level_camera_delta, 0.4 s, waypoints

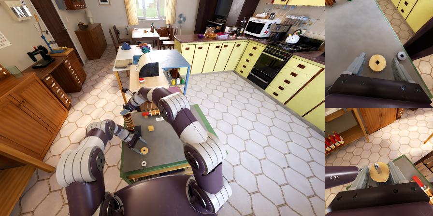R -253 522 508, -70 70 14, 19 0 98, 56. L -145 778 358, 68 70 -23, -32 0 -95, 74. Base. Camera 837, 0 71 71, 100 0 0

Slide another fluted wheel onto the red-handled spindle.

R500525500500500500517 L500500500 B500500500
